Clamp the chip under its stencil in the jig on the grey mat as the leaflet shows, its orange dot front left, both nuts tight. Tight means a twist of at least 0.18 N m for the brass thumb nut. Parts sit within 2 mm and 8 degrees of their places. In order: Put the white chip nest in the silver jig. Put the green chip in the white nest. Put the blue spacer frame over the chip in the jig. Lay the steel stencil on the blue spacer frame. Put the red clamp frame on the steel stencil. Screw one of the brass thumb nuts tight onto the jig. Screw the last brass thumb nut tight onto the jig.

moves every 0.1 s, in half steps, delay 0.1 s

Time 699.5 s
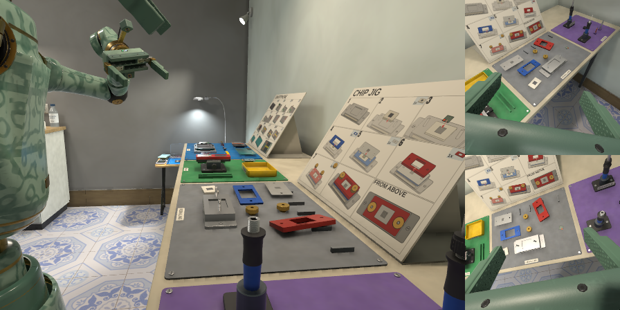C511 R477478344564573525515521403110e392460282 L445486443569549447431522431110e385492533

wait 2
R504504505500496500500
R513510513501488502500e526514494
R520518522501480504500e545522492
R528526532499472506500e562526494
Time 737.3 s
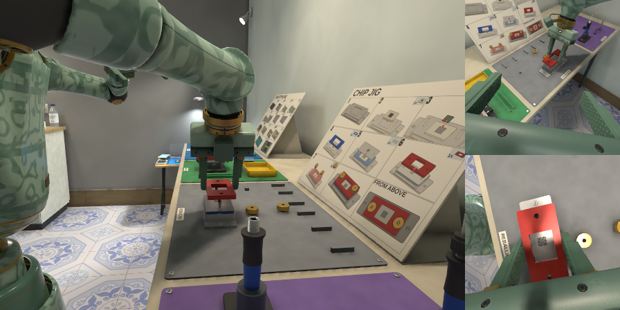C511 R493541388495593537599500513051e458479306 L445486443569550447431522431110e385492533

R497500503
R495500504
R495500504
R495502504502500499500
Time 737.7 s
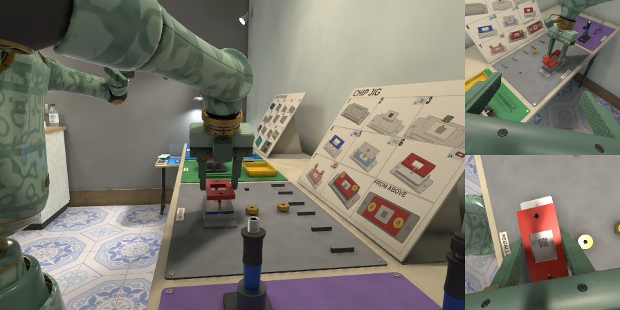C511 R493541388495593537599500514051e458480307 L445486443569550447431522431110e385492533

R496508501
R499512498
R499514498
R498514501
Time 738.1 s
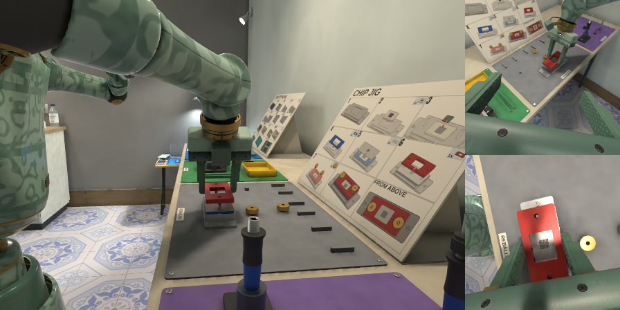C511 R493543389496593538599499514051e458480306 L445486443569550447431522431110e385492533

R500514500
R499512498
R499508498
R498504501
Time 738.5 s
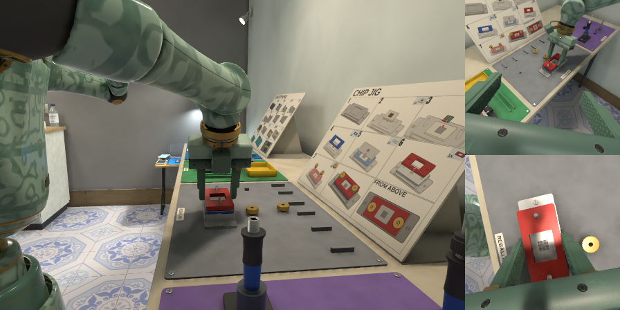C511 R493547389496593538599499514051e458481307 L445486443569550447431522431110e385492533

R498502501
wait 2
R500502500500500500510
R500502500500500500509
hold
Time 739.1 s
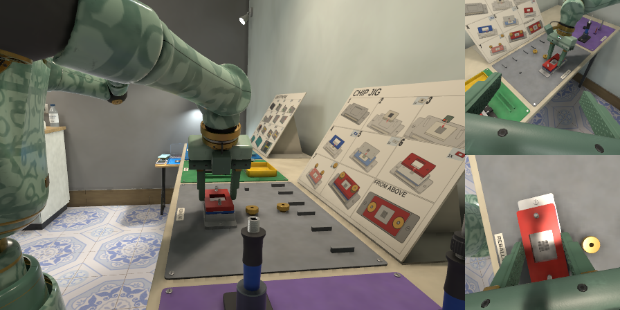C511 R493547389495593538599499514051e458481307 L445486443569549447431522431110e385492533

hold
R497494500
R499488498
R502480499
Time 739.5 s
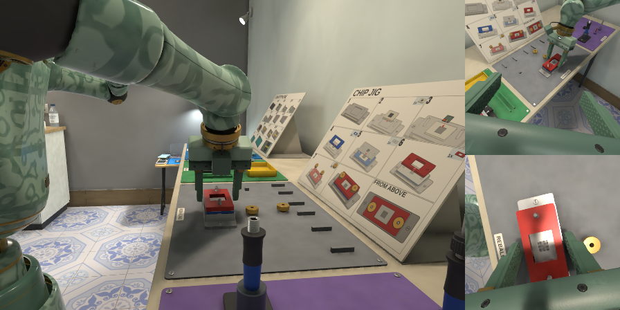C511 R492546389495593538599499514060e458481307 L445486443569550447431522431110e385492533

R504472499497500500500
R522472498486500498478e520480522
R548478492469500497500
R565492492458502495500
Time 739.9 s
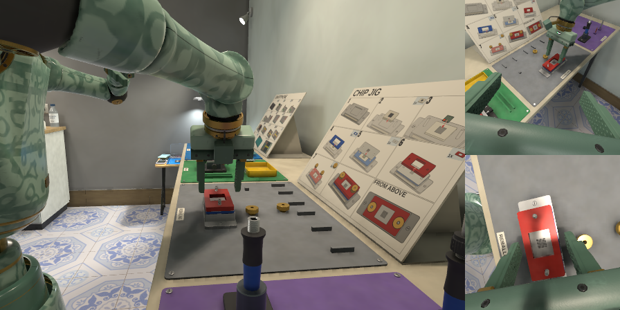C511 R495542388496594534599499514049e460479309 L444486443569550447431522431110e385492533

R569508491455502495500
R557518491464500493500
R532522495479500496500
R513522497490500498500
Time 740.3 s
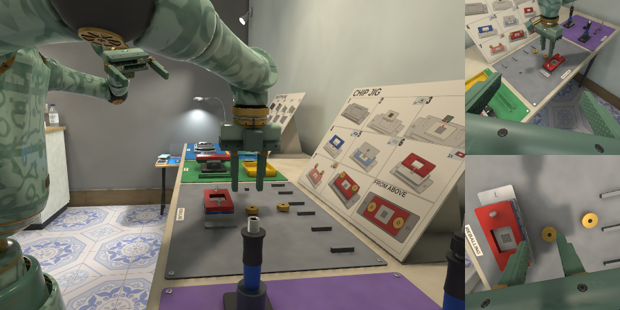C511 R508543387500600505599500513038e470475324 L445486443569550447431522431110e385492533

R502518499
R500512500
hold
hold
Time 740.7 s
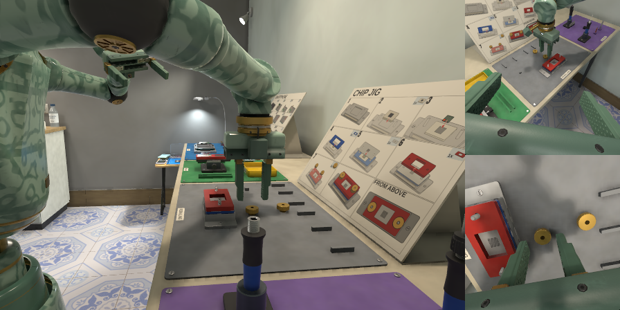C511 R510547387501600501599499513038e471476327 L445486443569550447431522431110e385492533

hold
R499504498
R499512498
R499518498
R497522500
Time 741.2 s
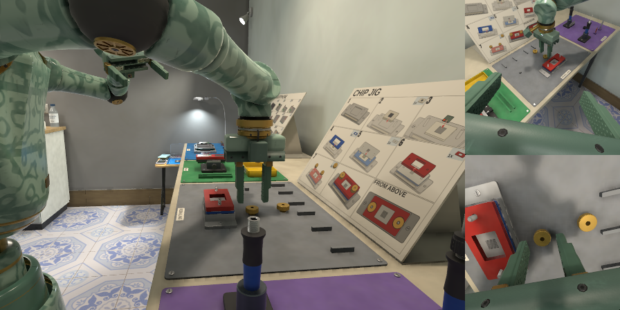C511 R510549386501600501599499513038e471477327 L445486443569550447431522431110e385492533

R497520500
R500514500
R500506500
hold
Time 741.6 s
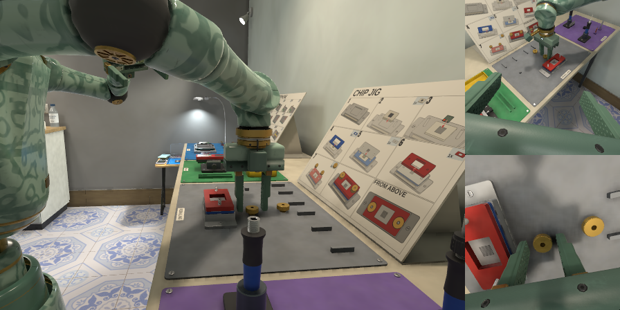C511 R510553386501600501599499513038e471479327 L445486443569550447431522431110e385492533

R499498498500500500481
hold
hold
R498500501
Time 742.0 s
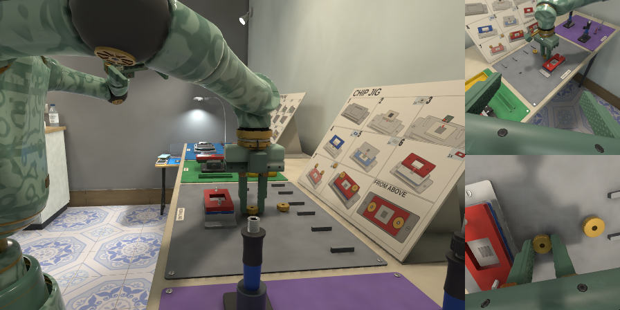C511 R510553386501600501599499513024e471479327 L445486443569549447431522431110e385492533

hold
R498500501500500500494
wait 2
R500492500
R499482498500498500500
R496468498500488500500
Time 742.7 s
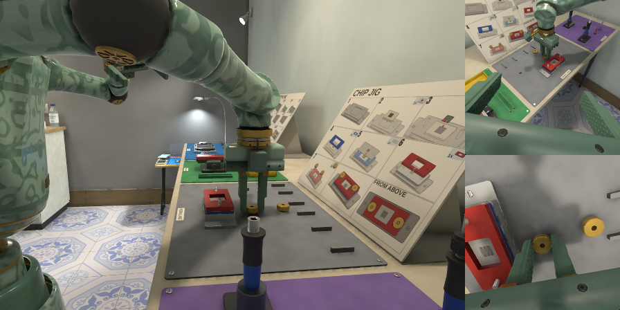C511 R510551386501600501599499514024e471478327 L445486443569550447431522431110e385492533

R491458495500476500500
R487452493500462500500
R482450491500448500500
R477456488500434500500
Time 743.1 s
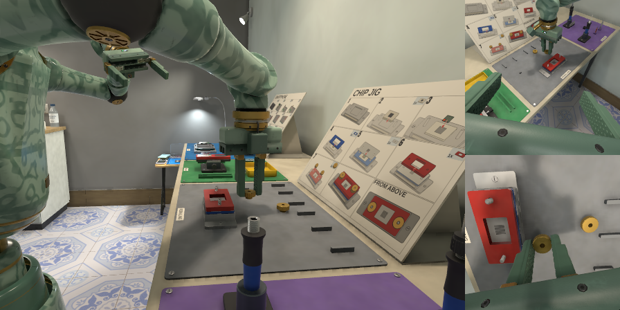C511 R508543385501600501594499535024e470475325 L445486443569549447431522431110e385492533

R475464484498424501500
R475476484498418501500
R473488486498414501500
R470496485500414500500
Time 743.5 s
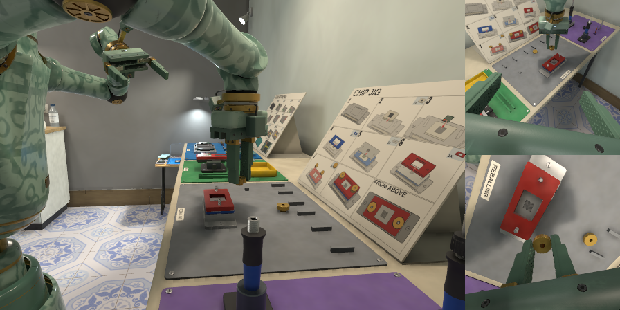C511 R502536382501600501552499586024e466470319 L445486443569549447431522431110e385492533

R470500485500416500500
R473504486500420500500
R477508488498428501500
R481514489498440501500e494494492
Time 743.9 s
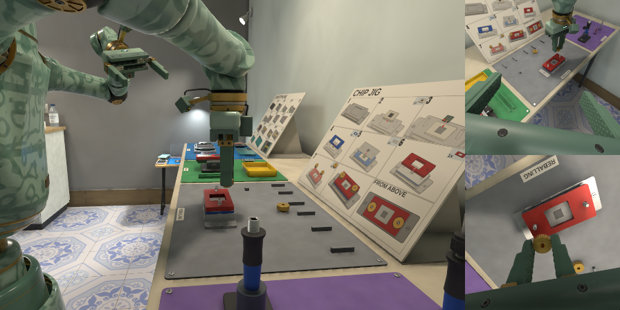C511 R497537379501600501501499600024e464470315 L445486443569549447431522431110e385492533

R487516493500454500500
R491512495500470500500
R495508497500484500500
R496504498
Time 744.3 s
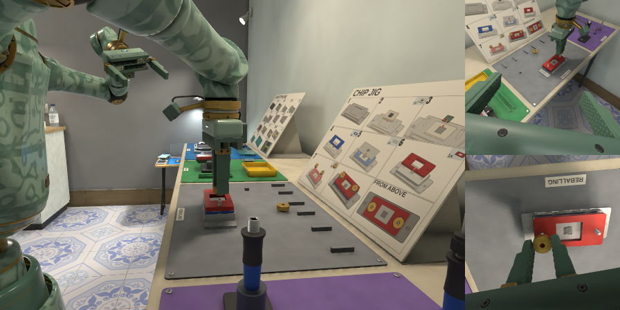C511 R494540377501600501470500596024e463469313 L445486443569550447431522431110e385492533

hold
hold
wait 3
R498502501
R498506501
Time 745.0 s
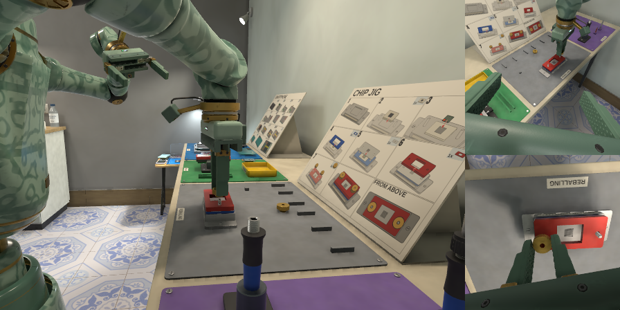C511 R494540377501600501469500595024e463470313 L445486443569550447431522431110e385492533

R499510498
R499512498
R500512500
R500514500
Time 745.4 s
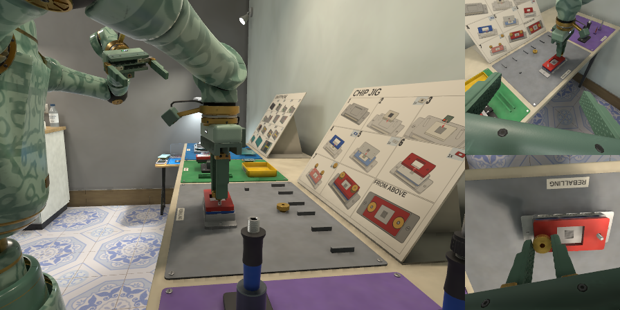C511 R494542377501600501469500595025e463470313 L444486443569549447431522431110e385492533

hold
hold
hold
R502508499
R502504499
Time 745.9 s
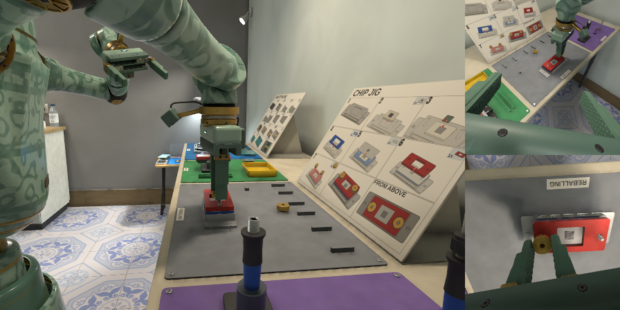C511 R494542377501600501469500595024e463470313 L444486443569549447431522431110e385492533

R502498499
R500490500
R500486500
R498488501
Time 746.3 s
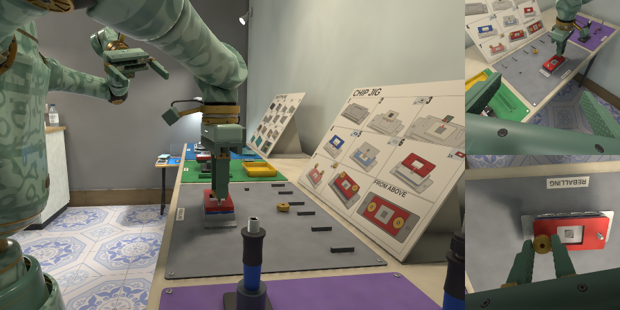C511 R494541377501600501469500595024e463470313 L445486443569550447431522431110e385492533

R499492498
R499496498
hold
hold
R498502501
